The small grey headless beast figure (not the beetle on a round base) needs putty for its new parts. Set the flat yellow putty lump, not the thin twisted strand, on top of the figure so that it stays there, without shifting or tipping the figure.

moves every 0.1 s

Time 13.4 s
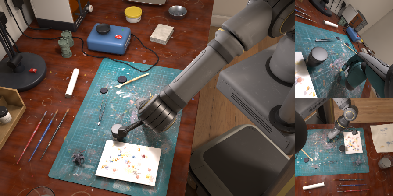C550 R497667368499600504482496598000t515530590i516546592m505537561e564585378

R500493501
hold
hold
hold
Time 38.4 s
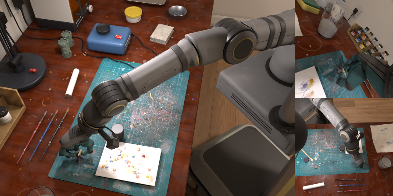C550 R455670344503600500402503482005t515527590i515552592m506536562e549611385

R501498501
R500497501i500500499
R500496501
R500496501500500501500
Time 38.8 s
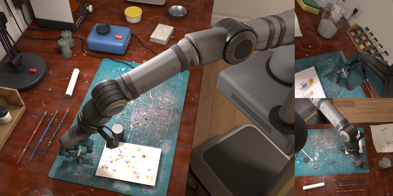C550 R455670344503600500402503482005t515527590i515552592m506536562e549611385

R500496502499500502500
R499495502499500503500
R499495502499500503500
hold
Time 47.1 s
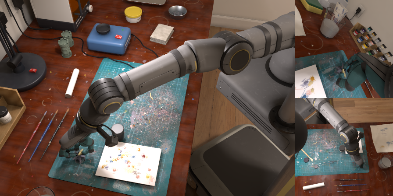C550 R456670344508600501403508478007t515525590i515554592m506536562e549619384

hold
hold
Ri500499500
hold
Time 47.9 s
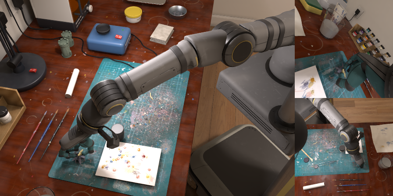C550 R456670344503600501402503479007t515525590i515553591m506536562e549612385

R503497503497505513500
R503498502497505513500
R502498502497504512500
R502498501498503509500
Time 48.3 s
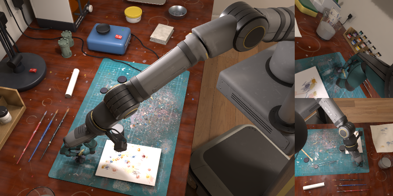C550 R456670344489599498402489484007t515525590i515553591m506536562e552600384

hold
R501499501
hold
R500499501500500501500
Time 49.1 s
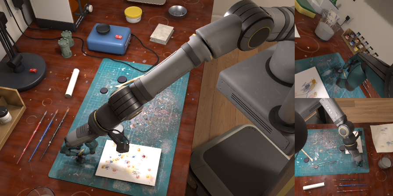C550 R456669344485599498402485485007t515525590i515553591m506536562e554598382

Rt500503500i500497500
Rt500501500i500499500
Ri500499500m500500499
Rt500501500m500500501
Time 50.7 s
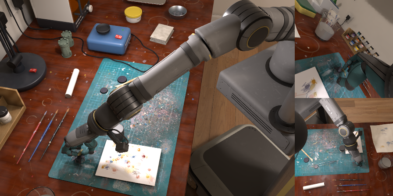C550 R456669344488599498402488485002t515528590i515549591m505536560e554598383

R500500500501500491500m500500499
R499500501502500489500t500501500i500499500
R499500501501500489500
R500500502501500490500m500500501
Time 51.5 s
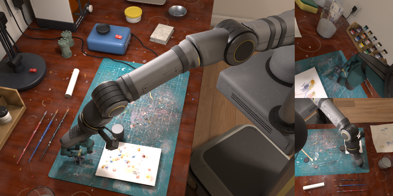C550 R456670344504600501401505485000t515529590i515548591m505536560e550611384

hold
hold
hold
R502500502500500499500
R503500502500500498500t500499500i500502500m500500501
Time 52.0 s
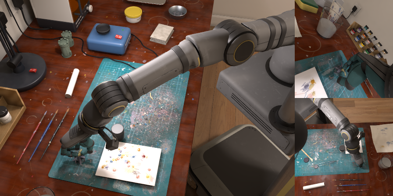C550 R456670344505600501401505485000t515529590i515548591m506536561e550611384

R503500502t500497500i500504500
R503500502500500498500t500496500i499505501m500500501
Ri499505501
hold
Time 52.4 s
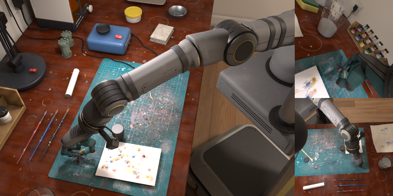C550 R457670344507600501401507485006t515526590i515552591m506536562e549611384

Ri499504501
Ri499504502
hold
hold
hold
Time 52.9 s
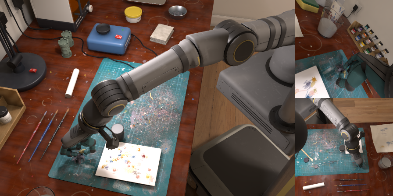C550 R457670344507600501401507485007t515525590i515553591m506536562e549611384

hold
R502500502500500499500t500497500i499507502
R503500502500500497500
R502500502500500496500i499507501
R502501502500500496500i499505501
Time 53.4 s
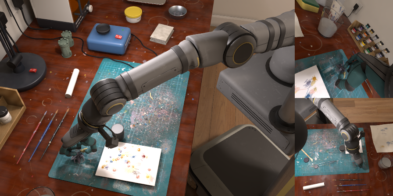C550 R457669344509600501402509485012t515523590i514558591m506536562e549613384

R502501502
Re501521496
Re501517496
Ri500501501e501517496
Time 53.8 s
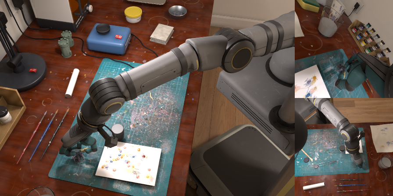C550 R457669345511599501402511485013t515523590i514559591m506536562e549616384

Ri500501502e501517496
Ri500500502e501517496
Re501517496
Ri500500501e501517496
Re501516497
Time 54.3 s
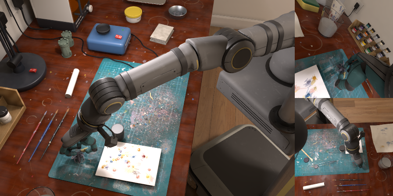C550 R457669345511599501402511485012t515522590i514558592m506536562e549616384

R502501501i500500501e501508497
R503501500i500499501e500501498
R504500500e499494500
R504500500500500499500e501488502
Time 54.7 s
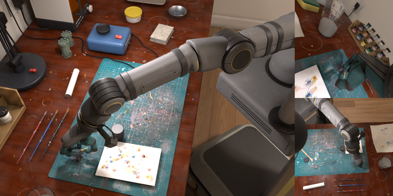C550 R458669344511599501402511485012t515523590i514558592m506536562e549616384

R504499501i500499500
R503498501
R502496501500500500500
R501493501500500501500
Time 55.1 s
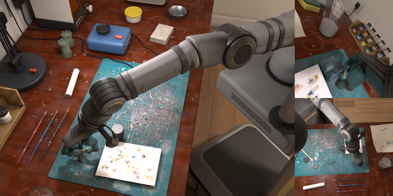C550 R458669344512599501402512485012t515523590i514557592m506536562e549613384

R500490502500500503500i500499499
R500488503499500503500i500500499
R500490503499500503500
hold
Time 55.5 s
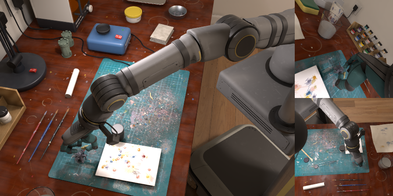C550 R458666345509600501402509485011t515523590i514557592m506536562e550607385

R501497501
hold
hold
hold
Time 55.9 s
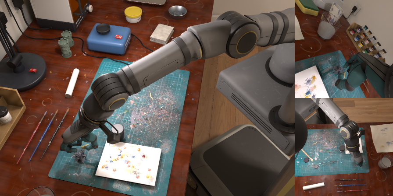C550 R458665345508600501401508485012t515523590i514557591m506536562e550606385

R499494505
R498489510
R497485519
R498485527499500500500
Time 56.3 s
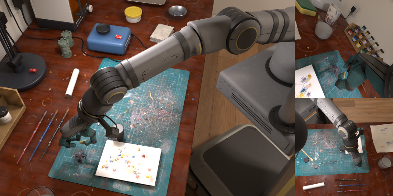C550 R457663347508600501401508485012t515523590i514557591m506536562e550604387

R501488535493498499500
R506491540486497498500
R513495542480495497500
R519498540477495497500
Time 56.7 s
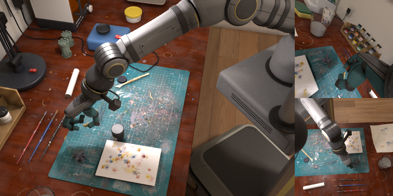C550 R459660359510599487402507481012t515523590i514557591m506536562e550593398

R524502537476494497500
R528504533475494497500
R530507530474494497500
R532510526474494497500
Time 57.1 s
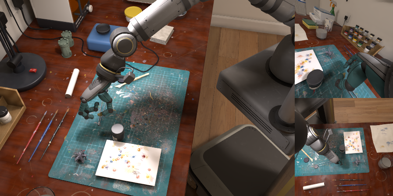C550 R468662369515592462404504473012t515523590i514557591m506536562e553588420

R533512523473494497500
R533513520474494498500
R531514516475494498500
R527514511478495498500
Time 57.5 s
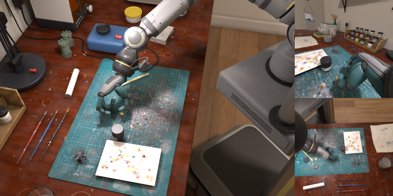C550 R478667374520578441406499467012t515523590i514557591m506536562e557597441

R522513507484496499500
R518512504490498499500
R515511502
R511509501
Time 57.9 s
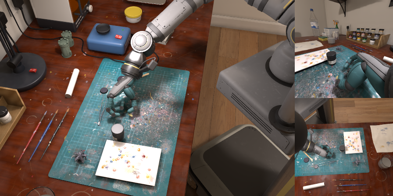C550 R484670375522571433406496465012t515523590i514557591m506536562e560606450

R508506501
R504503501
hold
hold
hold
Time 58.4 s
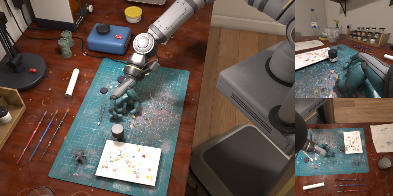C550 R485672375522571433406496465012t515523590i514557591m506536562e560607451

R500499502503500502500
R500499503507500503500
R500499503510500504500
R500499504511500505500
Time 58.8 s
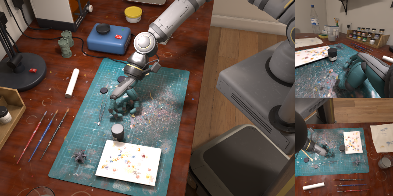C550 R485672376520576438407495465012t515523590i514557591m506536562e560604450

R501499504511500505500
R501499504511500505500
R501499503508500504500
hold
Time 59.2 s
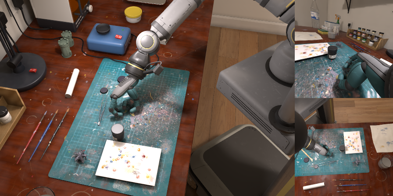C550 R485672377516582446407495464012t515523590i514557591m506536562e561598448

hold
hold
hold
R501497500506500503500
R501495499513500505500
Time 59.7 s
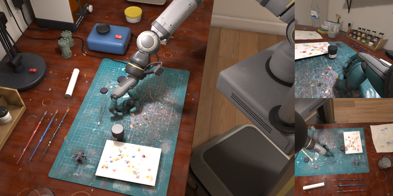C550 R485672377515584448407495464012t515523590i514557591m506536562e561597447

R502494499519499508500
R503495500522499508500
R505496501523499509500
R506496502524500509500
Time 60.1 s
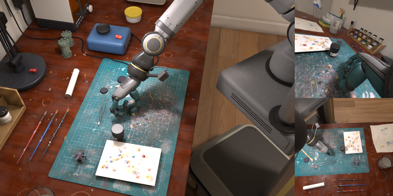C550 R485672377510593464408495462012t515523590i514557591m506536562e561585436

R508498503523500509500
R508499503521500509500
R508501503518500508500
R507501504513500506500
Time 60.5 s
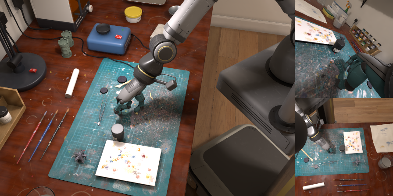C550 R488672379499600490408496460012t515523590i514557591m506536562e564574420

R506502504508500504500
R505502505
R504502504502500501500
hold
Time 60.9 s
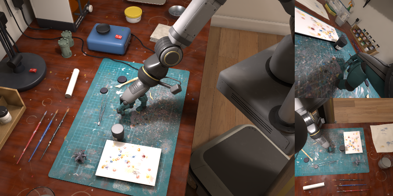C550 R489673380496600497408495460011t515523590i514557591m506536562e565572415

hold
R501500501t499499500
hold
Rt499499501
hold
R501500501t500499501
R501501501
hold
R501502501
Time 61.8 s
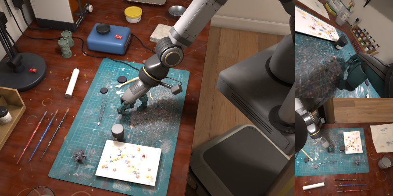C550 R489673380496600498408495460012t514522590i514557591m506536562e565571415

Rt500498501
hold
Rt500498501
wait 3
R501500502
R501500503
R502500504
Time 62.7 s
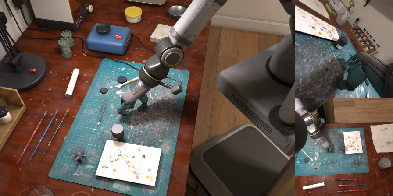C550 R489673380496600498408495460012t514522590i514557591m506536562e565572415

R502501505t500498501
R502501505
R502501505
hold
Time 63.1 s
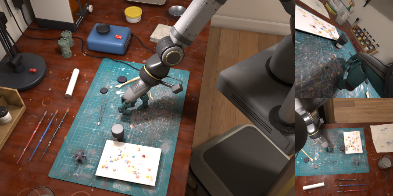C550 R490673382496600498408495460012t515523590i514557591m506536562e566571416

R501500504
Rt499497502
hold
hold
Rt499498501
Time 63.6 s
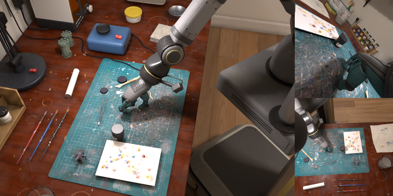C550 R490673382496600498408495460013t515521591i514557591m506536562e566571416

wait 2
R501500501t499499500
R502500502
R503500502
R503500503t499500500
R503500503
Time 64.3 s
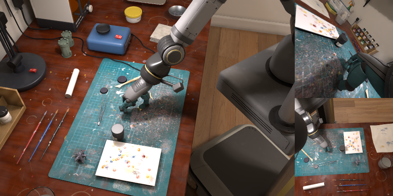C550 R491674383496600498408495460013t514521591i514557591m506536562e566571417

R503500503
hold
hold
Rt500500501
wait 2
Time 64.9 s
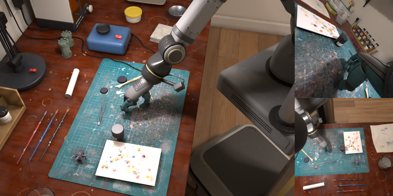C550 R491674383496600498408495460012t514522591i514557591m506536562e566571417

R500499501
R500498501
R501498501t501500500
R502498502
R503498502
R503498502
R503499502
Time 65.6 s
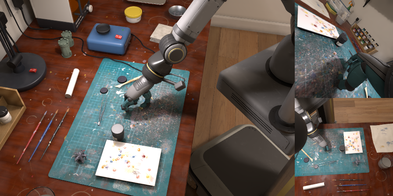C550 R492673384496600498408495460012t515522591i514557591m506536562e567571418

R503499502
hold
R502499501
hold
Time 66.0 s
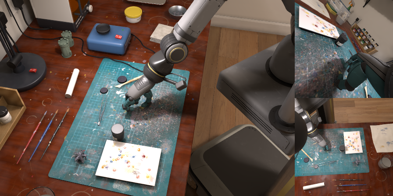C550 R493673384496600498408495460012t515522591i514557591m506536562e567570418

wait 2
R500498501t500497500i500503500
R499496500t499492500i499508500
R497494500t498488501i498513501
R496493499t499485507i499516508
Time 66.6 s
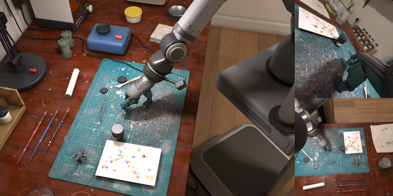C550 R492672384496600498408495460023t514515591i513564592m506536562e568570418

R496493499501500497500t499484511i499517513
R495493498502500495500t499482511i500516510
R495493498502500495500t502483505i501510504
R496495498t501488501i501507500
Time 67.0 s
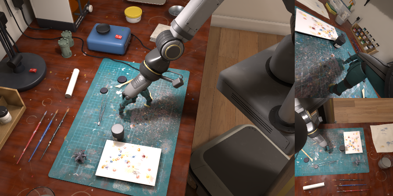C550 R491670383500600499408499460054t513494604i512586604m506536562e568570416

R497495499t500494499
R496495499t499499500
R496496499
R496497499
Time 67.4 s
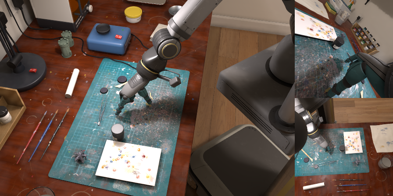C550 R489669382501600500408501460061t513489603i513590604m506536562e567570415

R496498499
R496498499
R496499499
R496499499
